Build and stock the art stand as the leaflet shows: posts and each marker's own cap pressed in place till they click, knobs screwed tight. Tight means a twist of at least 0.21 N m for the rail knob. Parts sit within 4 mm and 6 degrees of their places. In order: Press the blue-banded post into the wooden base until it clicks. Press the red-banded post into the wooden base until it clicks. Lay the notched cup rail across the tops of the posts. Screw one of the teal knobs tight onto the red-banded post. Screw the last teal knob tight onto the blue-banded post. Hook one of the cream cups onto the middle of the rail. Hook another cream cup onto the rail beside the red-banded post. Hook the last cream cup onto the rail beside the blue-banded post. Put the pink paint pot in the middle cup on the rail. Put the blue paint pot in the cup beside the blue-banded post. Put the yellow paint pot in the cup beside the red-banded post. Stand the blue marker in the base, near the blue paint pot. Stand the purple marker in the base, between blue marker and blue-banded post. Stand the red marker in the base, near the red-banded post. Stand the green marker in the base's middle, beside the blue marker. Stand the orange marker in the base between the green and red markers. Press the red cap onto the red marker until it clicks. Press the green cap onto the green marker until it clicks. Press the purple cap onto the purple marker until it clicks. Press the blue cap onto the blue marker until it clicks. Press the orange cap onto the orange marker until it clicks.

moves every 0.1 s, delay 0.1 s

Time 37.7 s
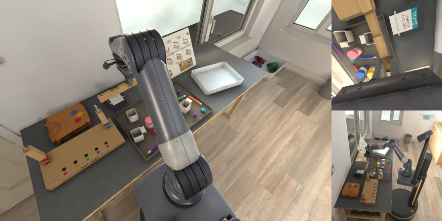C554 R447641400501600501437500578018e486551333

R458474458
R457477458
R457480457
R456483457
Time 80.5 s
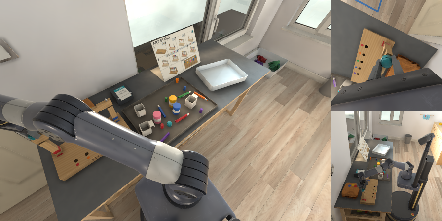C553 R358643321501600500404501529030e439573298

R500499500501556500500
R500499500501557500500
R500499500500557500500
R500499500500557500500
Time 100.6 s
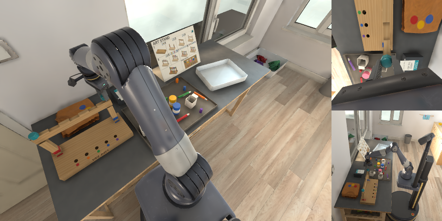C553 R423637372501600500420500560030e477544317

R501505501
R501505500
R501505500
R501505500
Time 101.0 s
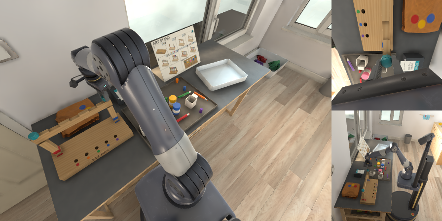C553 R423640372501600500420501560030e477545317

R501505500
R501505499
R501499500
hold
hold
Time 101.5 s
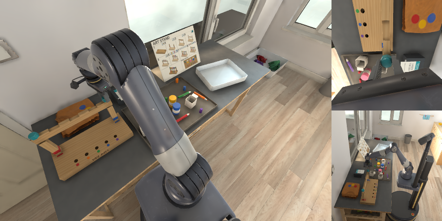C553 R423641373501600500420500560030e476545318

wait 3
R501500500500511500500
R501500499500525500500
R501500499500539500500
R501500499500550500500
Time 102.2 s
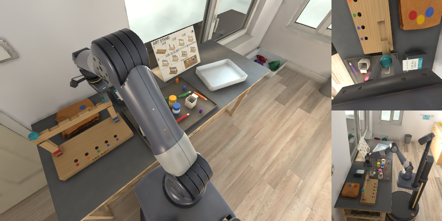C553 R423641373501600500431500573030e476545318

R501500499500555500500
R501500500500556500500
R501500500500556500500
R501500500500555500500
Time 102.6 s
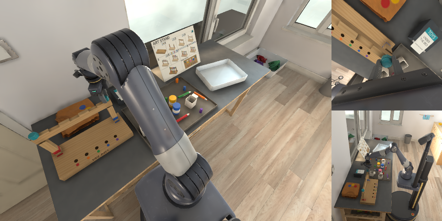C553 R423641372501600500504500600030e476545318

R501500499500556500500
R501500499500556500500
R501500500500555500500
R501500500500557500500
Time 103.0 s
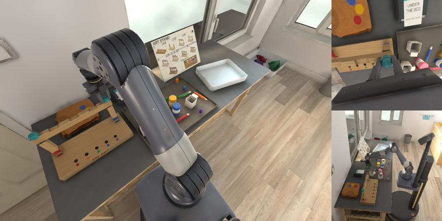C553 R423641372500600500576500565030e476545318

R501500500500557500500
R501500500500556500500
R501500500500556500500
R501500500500556500500
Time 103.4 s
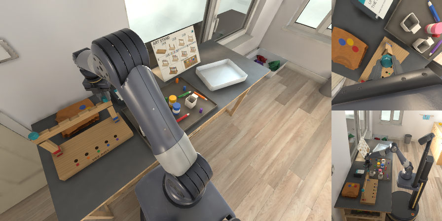C553 R423641372500600500599500487030e476545318

R501500500500555500500
R501500500500556500500
R501500500500556500500
R501500500500556500500
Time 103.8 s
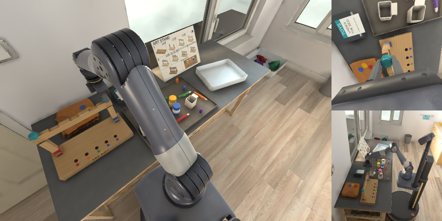C553 R423641372500600500557500418030e476545318

R501500500500556500500
R501500500500554500500
R501500500500544500500
R501500499500532500500
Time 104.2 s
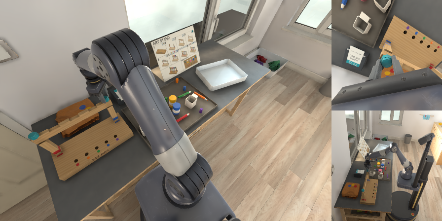C553 R423641373500600500478500402030e476545318

R501500499500518500500
hold
hold
hold
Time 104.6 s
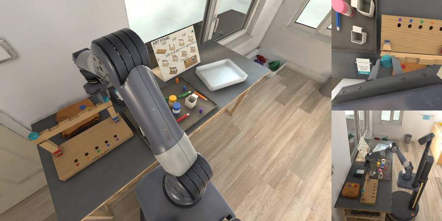C553 R423641372500600500449500414030e476545318

R501500500500500500510
hold
hold
hold
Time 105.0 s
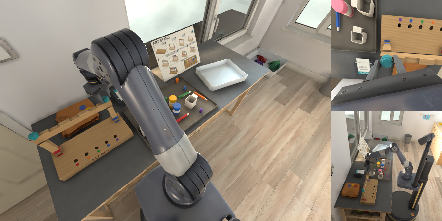C553 R423642372500600500449500414040e476545318

R501499499500493500500
R501499499500482500500
R501499500500468500500
R501499500500454500500
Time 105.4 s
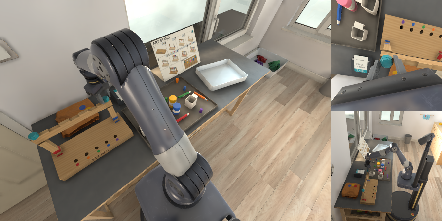C553 R423642372500600500466500406040e476545318

R501499500500447500500
R501499499500444500500
R501499499500444500500
R501499499500444500500
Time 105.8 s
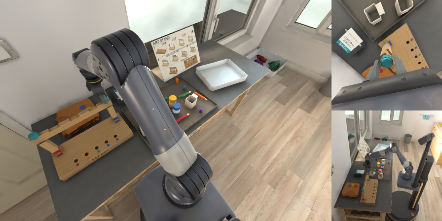C553 R423642372500600500543500410040e476545318

R501499500500444500500
R501500500500443500500
R502500500499443500500
R502499499499443500500
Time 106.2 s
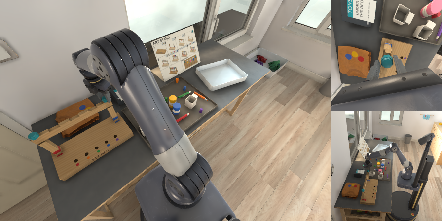C553 R423642372500600500596500473040e476545318

R501499500500444500500
R501499499500444500500
R501499499500443500500
R501499500500443500500
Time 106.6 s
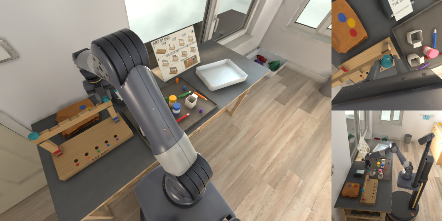C553 R423642372501600500584500554040e476545318

R501499500500443500500
R501500500500445500500
R501499499500444500500
R501499499500443500500
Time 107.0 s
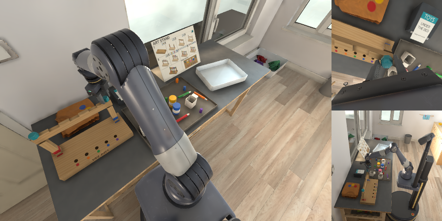C553 R423642373501600500516500599040e476545318

R501499499500443500500
R501499500500444500500
R501499500500444500500
R502500500500443500500
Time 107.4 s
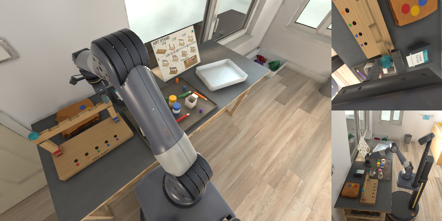C553 R423641372501600500437500577040e476545318

R502500499500443500500
R501499499500444500500
R501499500500450500500
R501499500500461500500
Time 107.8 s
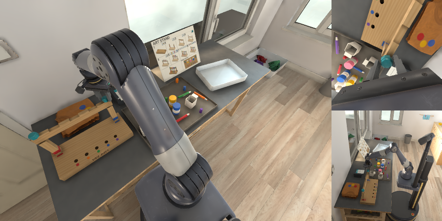C553 R423642372501600500400501505040e476545318

R501499500500476500484
R501499499500490500500
hold
hold
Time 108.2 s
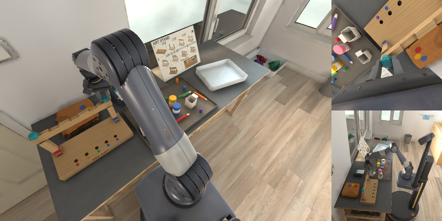C554 R423642372501600500403501474030e476545318

R501499499500506500500
R501499499500517500492
R501499499500532500500
R501499499500546500500
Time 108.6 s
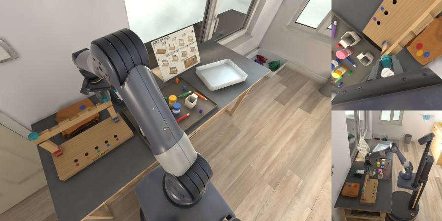C554 R423642372501600500400501492030e476545318

R501499499500553501500
R501499499500556501500
R501499500500557500500
R500499500500557500500
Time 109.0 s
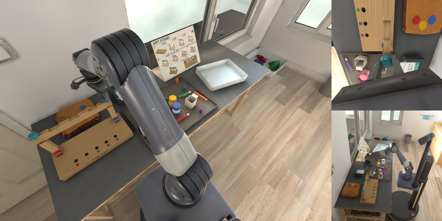C554 R423642372501600500425500566030e476545318

R500499499500556500500
R501499499501557500500
R501499500501556500500
R500499500500556500500
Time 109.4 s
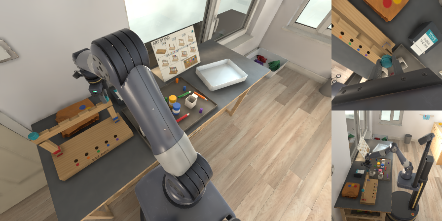C554 R423642372501600500499500600030e476545318

R500499500500556500500
R501499500501557500500
R501500500501556500500
R501500500501557500500
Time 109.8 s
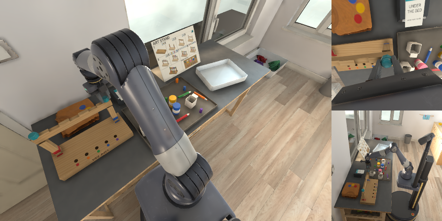C553 R423642372500600500574500567030e476545318

R501500500500557500500
R501500500500557500500
R501500500501556499500
R501500500500556499500
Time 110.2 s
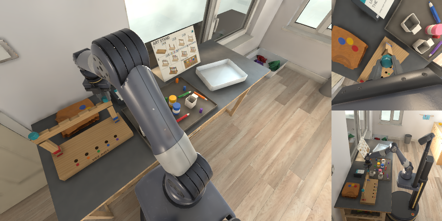C553 R423642372500600500599500488030e476545318

R501500500500556500500
R501500500500557500500
R501500500500557500500
R501500500500556500500
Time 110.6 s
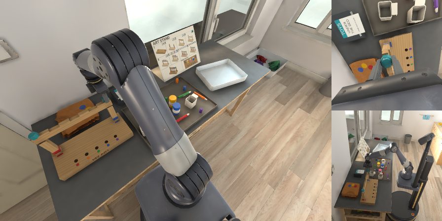C553 R423642372500600500557500418030e476545318

R501500500500556500500
R501500500500556500500
R501500500500551500500
R501500500500540500500
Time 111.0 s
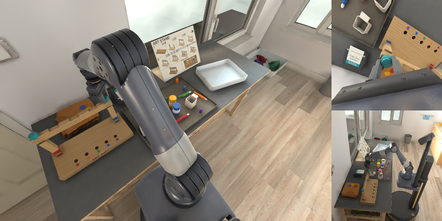C553 R423642372500600500478500402030e476545318

R501499499500524500500
R501499499500511500500
hold
hold
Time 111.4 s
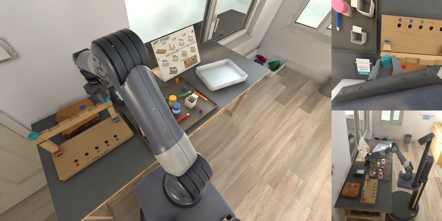C554 R423642372500600500449500414030e476545318

R501499500500500500510
hold
hold
hold
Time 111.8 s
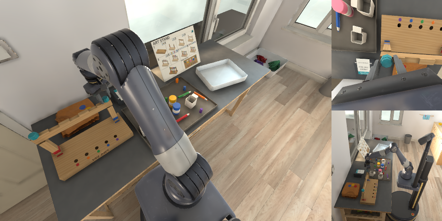C553 R423642373500600500449500414040e476545318

R501500499500498500500
R501500499500488500500
R501499499500476500500
R501499500500461500500
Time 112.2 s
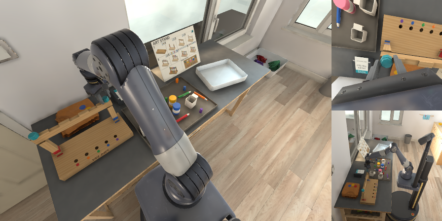C553 R423642372500600500460500408040e476545318

R501499500500449500500
R501499500500445500500
R501499499500444500500
R501499499500444500500
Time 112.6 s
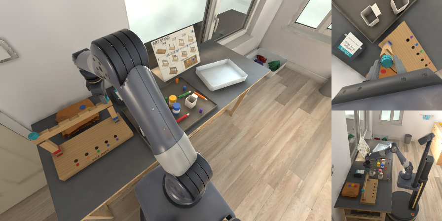C553 R423642372501600500532500405040e476545318

R502499499499443500500
R502499500499444500500
R501500500500444500500
R501500500500443500500
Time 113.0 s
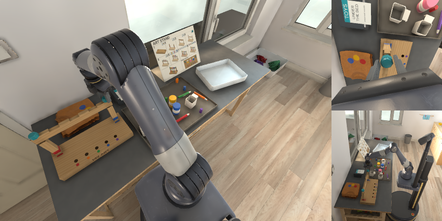C553 R423642372501600500592499461040e476545318

R501499499500443500500
R501499500500444500500
R501499500500443500500
R501499500499443500500
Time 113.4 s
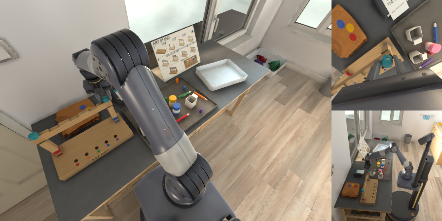C553 R423642372501600500590499544040e476545318

R501499499499444500500
R501499499500444500500
R501499499500444500500
R501499500500443500500
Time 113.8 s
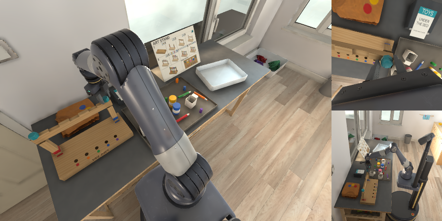C553 R423642372501600500526500596040e476545318

R501500500500444500500
R501499500500444500500
R501499499500444500500
R501499499500443500500
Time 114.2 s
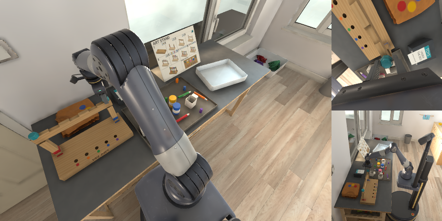C553 R423642372501600500445500584040e476545318

R502499499500444500500
R502499500499444500500
R501499500499446500500
R501500500500455501500
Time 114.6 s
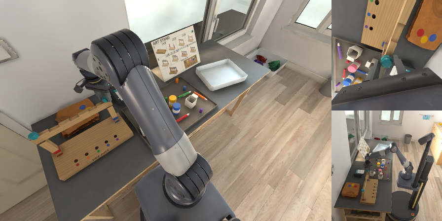C553 R423642372501600500401501515040e476545318

R501499499500468501484
R501499499500483500500
R501499500500494500500
hold
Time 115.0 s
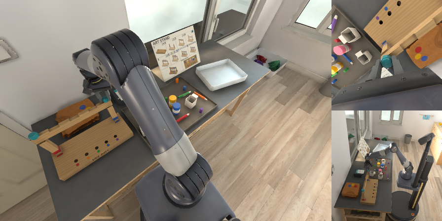C553 R423642372501600500403501475031e476545318

R501500500500502500500
R501500500500512500492
R501500500500525500500
R501500500501539500500
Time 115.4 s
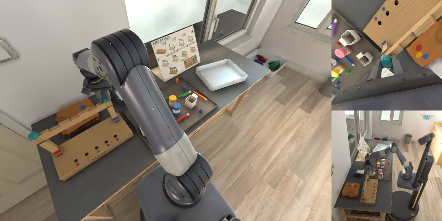C553 R423642372501600500401500487030e476545318

R501500500501551500500
R501500500500555500500
R501500500500557500500
R501500500501556500500
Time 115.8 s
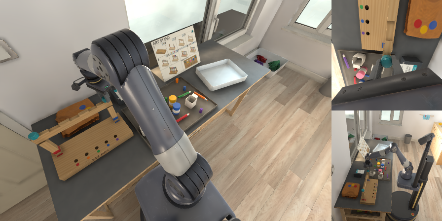C553 R423642372500600500418501558030e476545318

R501500500501556500500
R501500500500557500500
R501500500500557500500
R501500500500557500500
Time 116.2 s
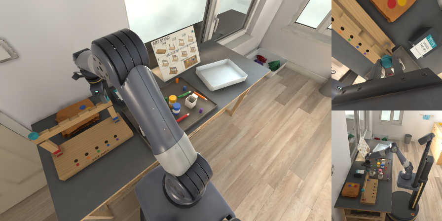C553 R423642372500600500489500599030e476545318

R501500500500557500500
R501500500500557500500
R501500500500557500500
R501500499500556500500
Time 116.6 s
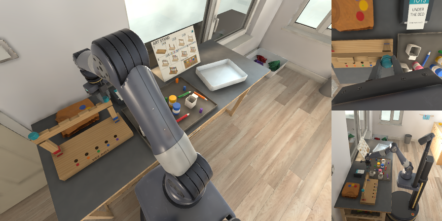C553 R423642373500600500567500574030e476545318

R501500499500557500500
R501500500500556500500
R501500500500557500500
R501500500500557500500
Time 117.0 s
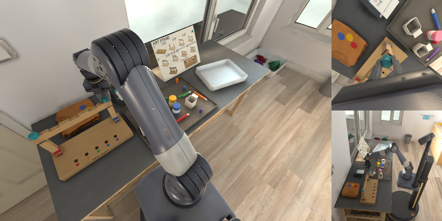C553 R423642372500600500600500499030e476545318

R501500499500557500500
R501500499500557500500
R501500500500557500500
R501500500500556500500
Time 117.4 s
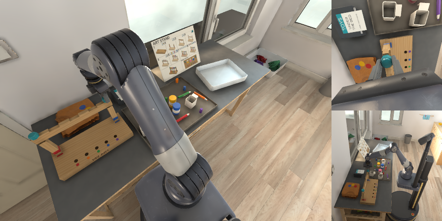C553 R423642372500600500565500424030e476545318

R501500500500556500500
R501500500500556500500
R501500500500554500500
R501500500500544500500
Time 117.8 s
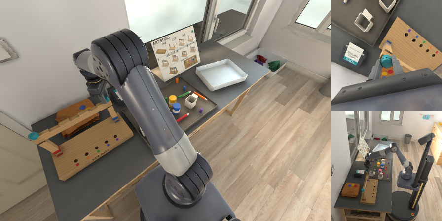C553 R423642372500600500487500401030e476545318

R501500500500532500500
R501500500500518500500
hold
hold
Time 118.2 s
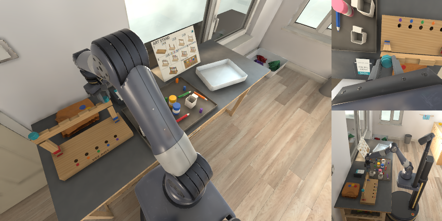C553 R423642372500600500449500414030e476545318

hold
R501500500500500500510
hold
hold
hold
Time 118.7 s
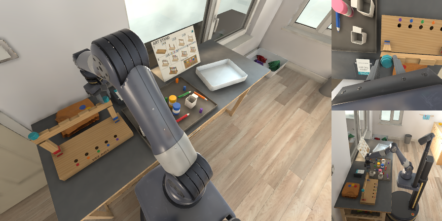C553 R423642372501600500449500414040e476545318

R501499499500493500500
R501499499500482500500
R501499499500469500500
R501499500500455500500
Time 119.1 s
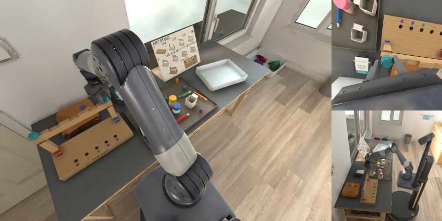C553 R423642372501600500460500408040e476545318

R501499500500447500500
R501499499500444500500
R501499499499443500500
R501499500499443500500
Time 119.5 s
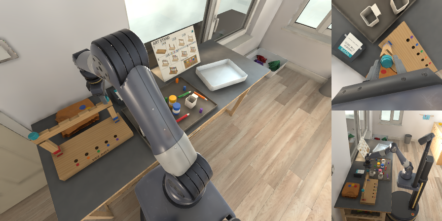C554 R423642372501600500532500405040e476545318

R501499500500443501500
R501499499500444501500
R501499499500443500500
R501500500500443500500
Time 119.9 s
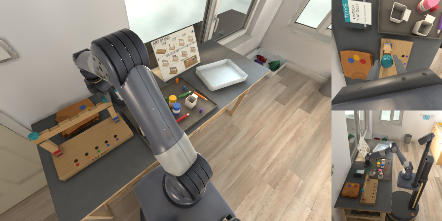C553 R423642372500600500592500461040e476545318

R501500500500443500500
R502499500500443500500
R501499499500444500500
R501499499500443500500
